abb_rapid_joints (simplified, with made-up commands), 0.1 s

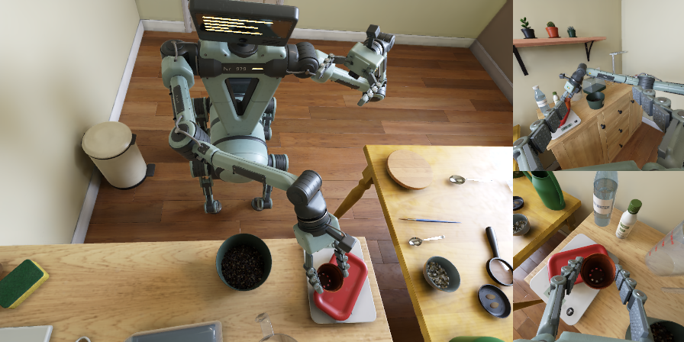R joints 90 -5 -61 49 -123 74 29, 779 147 122, 56 32 -77, 38 -92 -10, 60. L joints -2 66 62 144 -68 59 17, 372 213 315, 72 -69 -7, -68 -73 9, 116. Torso joints 224. Camera 875 -93 762, -52 13 -85, 11 99 9
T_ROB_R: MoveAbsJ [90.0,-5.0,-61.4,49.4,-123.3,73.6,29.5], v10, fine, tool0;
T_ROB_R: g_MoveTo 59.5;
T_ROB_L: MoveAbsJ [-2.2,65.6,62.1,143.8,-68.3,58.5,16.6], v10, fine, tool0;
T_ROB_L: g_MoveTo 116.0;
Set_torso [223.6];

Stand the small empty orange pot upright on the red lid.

T_ROB_R: MoveAbsJ [90.1,-10.5,-61.6,40.9,-122.1,68.8,24.0], v400, fine, tool0;
T_ROB_R: g_MoveTo 58.3;
T_ROB_L: MoveAbsJ [-2.2,65.6,62.1,143.8,-68.2,58.5,16.5], v10, fine, tool0;
